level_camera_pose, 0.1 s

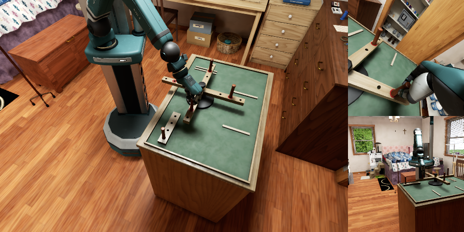R 75 625 561, -1 100 -2, 76 0 -65, 3, tips 16 34 124, 16 59 125, 7 44 63. Base. Camera 767, -1 79 61, 100 1 0
R519656390499600498576500435003t500500500i500500500m500500500 B500500500

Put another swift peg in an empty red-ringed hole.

R519656390499600499576500435000t502512496i502488496
